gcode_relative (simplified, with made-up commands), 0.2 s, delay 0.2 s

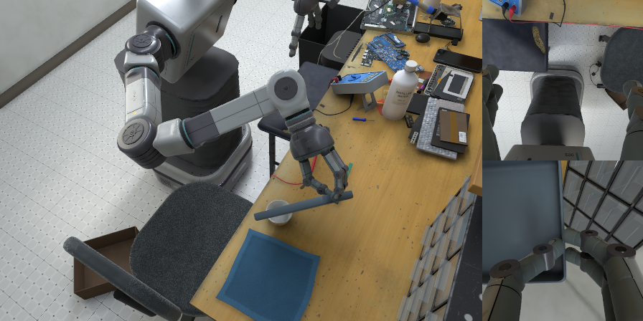R 827 -446 980, 67 -40 -62, 73 24 64, 0, tips 0 -6 144, 12 7 146, -12 7 146. L 565 -27 1022, 0 0 -100, 0 -100 0, 126, tips 0 75 145, 12 -74 147, -12 -74 147. Camera 902 -843 1609, -36 48 -80, 85 52 -8

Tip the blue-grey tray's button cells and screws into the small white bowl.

T1 G91 G1 X-0.2 Y0.0 Z0.1 A-0.1 B-0.4 C0.3 S0.5
